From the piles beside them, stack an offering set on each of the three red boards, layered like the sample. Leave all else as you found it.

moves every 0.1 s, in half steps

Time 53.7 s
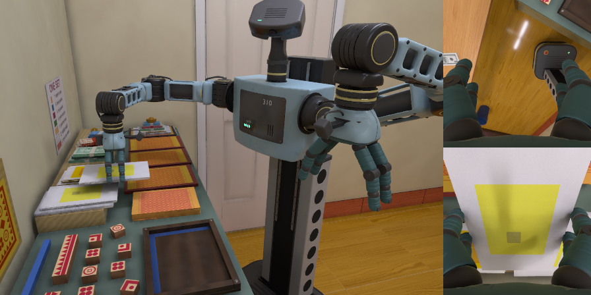C519 R421602485498600499526500404112t519426627i519574626m481574627r481426626e438549560 L553557371500600500437500578112t519566631i519434631m481434631r481566631e617522406

R588502615
R586500614t500505502i500491504m500490504r500507503
R586502614
R585508611
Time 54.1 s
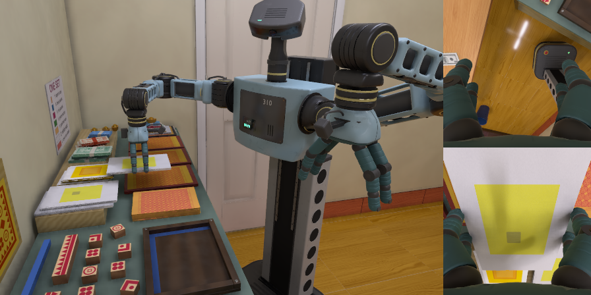C519 R433603501498600499526499404112t519426626i519574626m481574627r481426626e445550580 L553557371500600500437500578112t519566631i519434631m481434631r481566631e617522406

R583522606
R564552582
R543580554
R521588528
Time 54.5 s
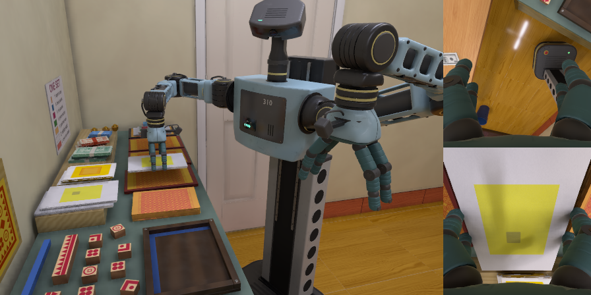C519 R445608517499600499526499403112t519426626i519574627m481573627r481425626e454551594 L553557371500600500437500578112t519566631i519434631m481434631r481566631e617522406

R510580513
R504556506
R503534503
R504516501
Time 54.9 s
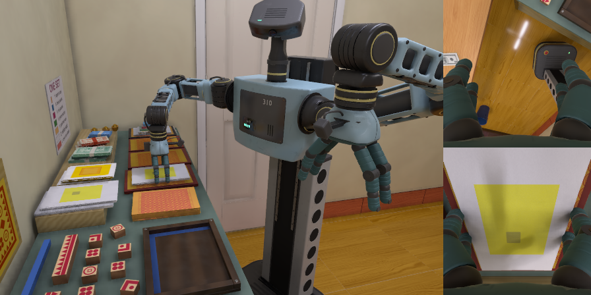C519 R447621519500600500526500403112t519426626i519574627m481573627r481425626e455553594 L553557371500600500437500578112t519566631i519434631m481434631r481566631e617522406

R502506501
hold
hold
Rt500506503m500492504r500509504
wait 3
R502500501
hold
hold
